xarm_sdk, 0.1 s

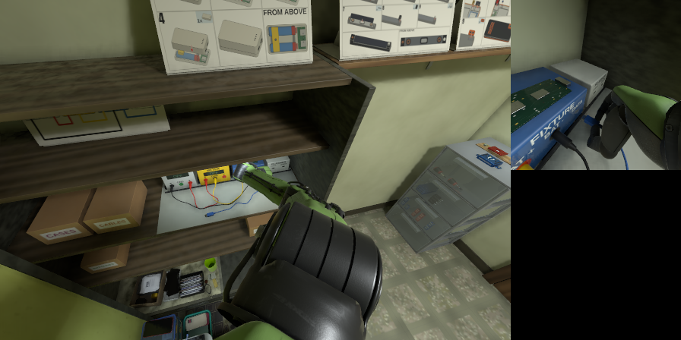R 363 -662 976, 23 -26 -94, -62 -78 6, 3, tips 18 33 106, 19 58 108, 6 45 64, -11 42 57. Base. Head -63 45. Camera 87 -73 1689, 33 -63 -71, -89 -46 0
arm.set_servo_cartesian([363.4, -662.0, 976.5, 176.1, -19.7, -36.8])
arm.set_gripper_position(27)
arm.move_thumb(18.0, 33.4, 105.9)
arm.move_index(18.6, 57.9, 108.0)
arm.move_middle(6.3, 45.0, 64.3)
arm.move_ring(-10.7, 42.5, 57.3)
base.move(0.0, 0.0, 0.0)
head.move(-62.6, 45.1)

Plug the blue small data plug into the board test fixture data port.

arm.set_servo_cartesian([363.6, -662.3, 977.2, 176.2, -19.7, -36.9])
arm.set_gripper_position(0)
arm.move_thumb(18.6, 35.1, 104.9)
arm.move_index(19.3, 53.3, 105.8)
arm.move_middle(6.3, 45.0, 64.4)
arm.move_ring(-10.7, 42.4, 57.4)
head.move(-62.5, 45.1)
